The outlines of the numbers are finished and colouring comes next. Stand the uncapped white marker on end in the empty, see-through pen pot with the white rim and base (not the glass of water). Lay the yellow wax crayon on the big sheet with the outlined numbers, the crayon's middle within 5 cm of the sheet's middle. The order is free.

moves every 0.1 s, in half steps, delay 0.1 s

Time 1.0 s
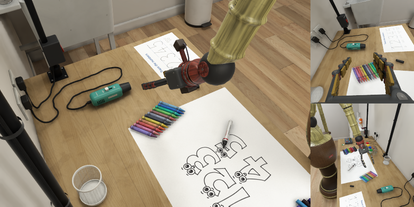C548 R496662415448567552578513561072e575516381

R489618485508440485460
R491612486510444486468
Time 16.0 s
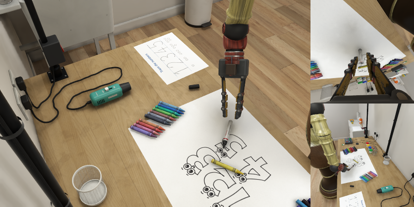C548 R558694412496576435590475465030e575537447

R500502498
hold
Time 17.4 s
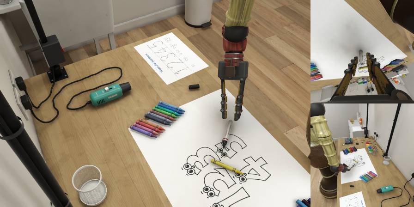C548 R558695411496577436590476465030e574539447

R500510498
R501510496
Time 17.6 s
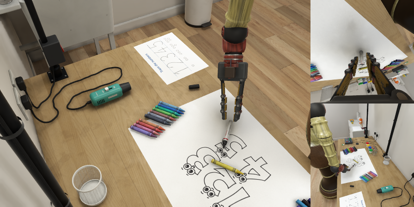C548 R558697411496576436590475465026e574540447

R503510497
R502508499
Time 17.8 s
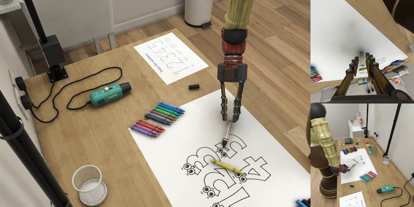C548 R558698411496576436590475465024e573541447

R502508500
R500510500
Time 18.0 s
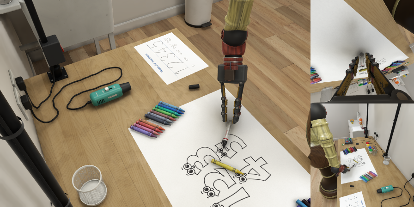C548 R558699411496576436590475465024e573542448

R500510498
R500510498
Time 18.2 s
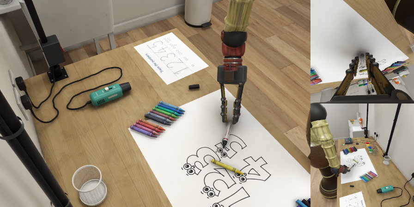C548 R558700411496576436590475465024e573543448

R502508499
R502498499
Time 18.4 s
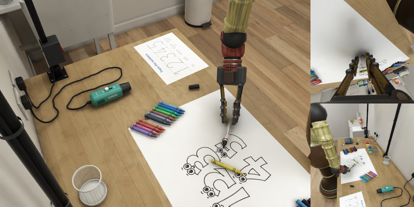C548 R558701411496576436590475465024e572544448

hold
hold
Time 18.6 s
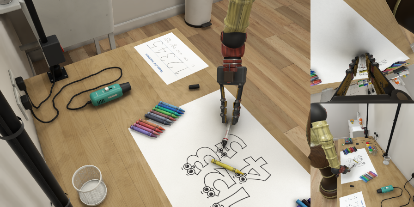C548 R558701411496576436590475465024e572544448

hold
hold
hold
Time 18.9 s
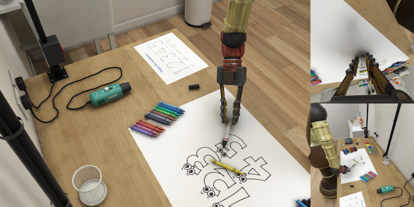C548 R558701411496576436590475465024e572544448

R502496499
R502496499500500500486
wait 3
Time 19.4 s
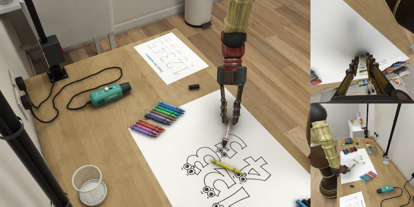C548 R558701411496576436590475465024e572544448

hold
hold
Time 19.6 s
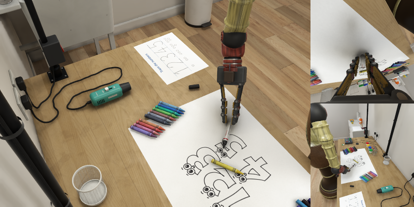C548 R558701411496576436590475465018e572544448

hold
hold
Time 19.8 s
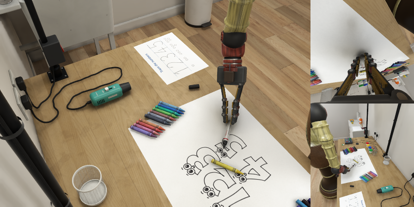C548 R558701411496576436590475465015e572544448

R500496498500500500494
R500494498
R502490499
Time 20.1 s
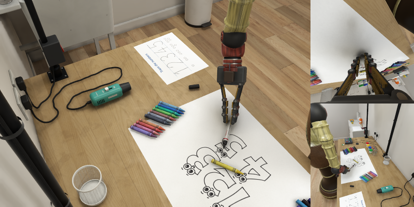C548 R558701411496576436590475465015e572544448

R502478499
R502466499
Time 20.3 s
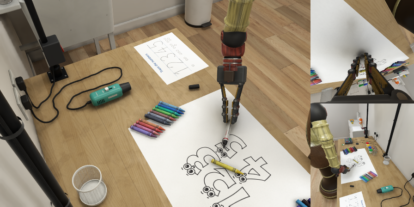C548 R558700411496576436590475465015e573543448

R500458500
R502460499
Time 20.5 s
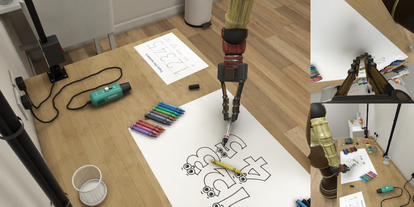C548 R558696411496577436590475465015e573540447

R500472498
hold
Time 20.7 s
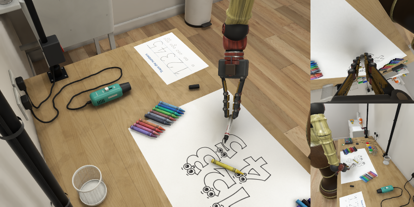C548 R558692411496577436590475465015e574537446

hold
hold
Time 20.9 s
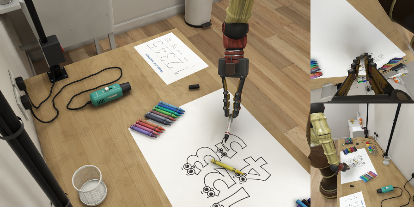C548 R558692411496576436590475465015e575536446

R500478498501494506500
R497456495503488515500
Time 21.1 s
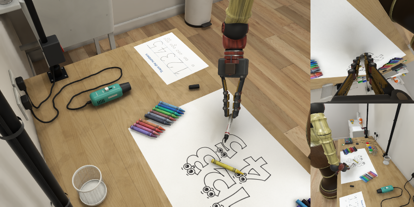C548 R558692411496576436590475465015e575536446

R488436491504478528500
R481428485503468540500
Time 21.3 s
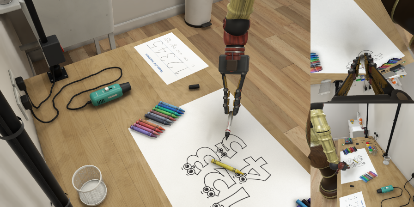C548 R557687411494577436594482470015e576532445

R470426480503462546500
R462430479507462547500
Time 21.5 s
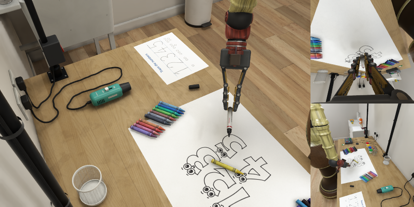C548 R555680409491577436598497482015e578525442

R455436473507462547500
R451438472509462547500
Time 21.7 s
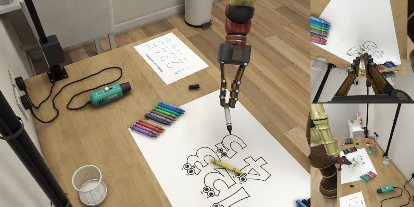C548 R551673407487577437599513495015e580519439

R448442469511462548500
R446444469513464548500
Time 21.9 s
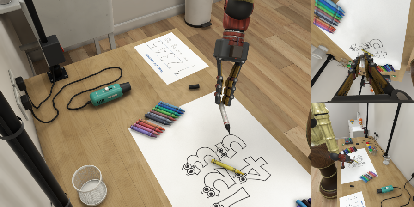C548 R545667404482576438595529509015e581515434

R444450466514464546500
R442452466516464545500
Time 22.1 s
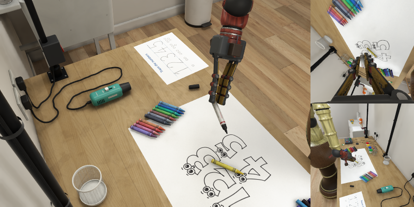C548 R539662401478576439587544523015e582510429

R442454466518464545500
R440456465518464545500
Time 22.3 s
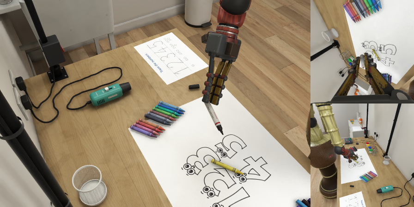C548 R534658397474576440575555536015e583507425

R440458465520464546500
R439460465522464544500
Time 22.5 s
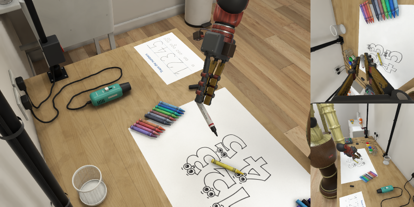C548 R527654393469575441561563549015e584505420

R439460465525464543500
R437464464525464543500
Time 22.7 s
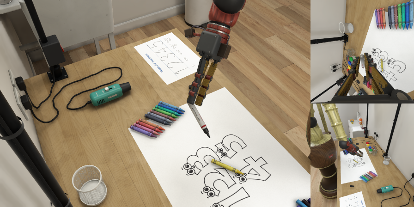C548 R521650390465575443543567561015e585503415

R437464464527464541500
R437468464527464541500
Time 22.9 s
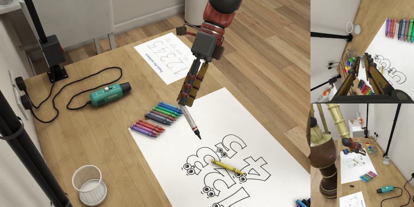C548 R514647386461574445525566571015e585501411

R436468466530464540500
R437470464531464540500
